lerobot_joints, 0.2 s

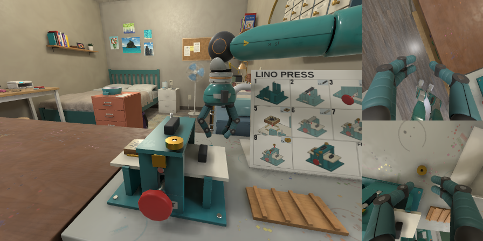R joints 65 69 -54 88 -98 88 -33, 504 -362 85, 0 -3 -100, -42 -91 2, 34, tips 0 -26 145, 12 25 147, -12 26 147. L joints 68 76 -41 132 -108 101 1, 425 280 219, 38 17 -91, 41 -91 0, 27, tips 0 22 146, 12 -21 147, -12 -21 147. Torso joints 474. Base. Head -31 19. Camera 188 -48 269, 82 -48 -32, -51 -86 0
{"right_j1.pos": 65.2, "right_j2.pos": 68.7, "right_j3.pos": -54.2, "right_j4.pos": 88.1, "right_j5.pos": -98.3, "right_j6.pos": 87.7, "right_j7.pos": -32.6, "right_grip.pos": 27, "right_thumb_x.pos": 0.0, "right_thumb_y.pos": -26.1, "right_thumb_z.pos": 145.3, "right_index_x.pos": 11.5, "right_index_y.pos": 25.1, "right_index_z.pos": 146.8, "right_middle_x.pos": -11.5, "right_middle_y.pos": 25.6, "right_middle_z.pos": 146.7, "left_j1.pos": 67.6, "left_j2.pos": 76.3, "left_j3.pos": -41.1, "left_j4.pos": 132.2, "left_j5.pos": -107.8, "left_j6.pos": 100.9, "left_j7.pos": 1.0, "left_grip.pos": 21, "left_thumb_x.pos": 0.0, "left_thumb_y.pos": 22.4, "left_thumb_z.pos": 145.9, "left_index_x.pos": 11.5, "left_index_y.pos": -21.4, "left_index_z.pos": 147.0, "left_middle_x.pos": -11.5, "left_middle_y.pos": -20.9, "left_middle_z.pos": 146.6, "t1.pos": 474.2, "forward.pos": 0.0, "left.pos": 0.0, "turn_left.pos": 0.0, "pan.pos": -30.6, "tilt.pos": 18.7}

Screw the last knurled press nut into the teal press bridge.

{"right_j1.pos": 64.2, "right_j2.pos": 67.2, "right_j3.pos": -55.1, "right_j4.pos": 84.5, "right_j5.pos": -98.8, "right_j6.pos": 85.1, "right_j7.pos": -44.6, "right_grip.pos": 27, "right_thumb_x.pos": 0.0, "right_thumb_y.pos": -26.2, "right_thumb_z.pos": 145.3, "right_index_x.pos": 11.5, "right_index_y.pos": 25.6, "right_index_z.pos": 146.8, "right_middle_x.pos": -11.5, "right_middle_y.pos": 25.3, "right_middle_z.pos": 146.6, "left_j1.pos": 67.6, "left_j2.pos": 76.3, "left_j3.pos": -41.1, "left_j4.pos": 132.2, "left_j5.pos": -107.8, "left_j6.pos": 100.9, "left_j7.pos": 1.0, "left_grip.pos": 21, "left_thumb_x.pos": 0.0, "left_thumb_y.pos": 21.8, "left_thumb_z.pos": 145.5, "left_index_x.pos": 11.5, "left_index_y.pos": -21.5, "left_index_z.pos": 146.9, "left_middle_x.pos": -11.5, "left_middle_y.pos": -20.5, "left_middle_z.pos": 146.2, "t1.pos": 474.3, "forward.pos": -0.1, "left.pos": 0.2, "turn_left.pos": 0.0, "pan.pos": -30.5, "tilt.pos": 18.7}
